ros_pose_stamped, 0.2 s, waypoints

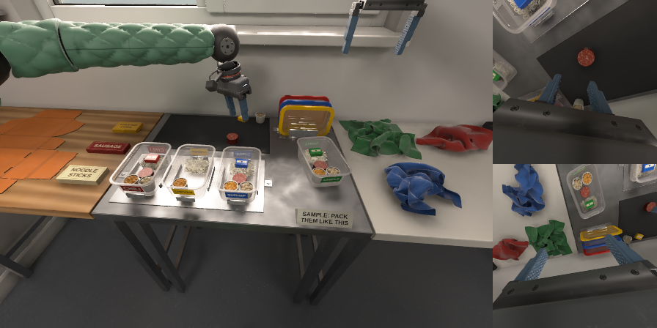R 710 -245 1138, 0 0 -100, 0 100 0, 110. L 755 81 925, 0 -17 -99, 66 74 -13, 51. Head 5 42. Camera 146 6 1268, 73 6 -68, 8 -100 0
right_pose: {position: {x: 0.7103, y: -0.2448, z: 1.1382}, orientation: {x: 0.000, y: -1.000, z: 0.001, w: 0.001}}
right_gripper: {position: 0.1100}
left_pose: {position: {x: 0.7551, y: 0.0811, z: 0.9252}, orientation: {x: 0.350, y: 0.933, z: -0.080, w: 0.032}}
left_gripper: {position: 0.0513}
head: {pan: 0.081, tilt: 0.735}

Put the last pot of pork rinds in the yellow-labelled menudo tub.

right_pose: {position: {x: 0.7102, y: -0.2449, z: 1.1379}, orientation: {x: 0.000, y: -1.000, z: 0.000, w: 0.002}}
left_pose: {position: {x: 0.7898, y: 0.0598, z: 0.9227}, orientation: {x: 0.283, y: 0.954, z: -0.061, w: 0.071}}
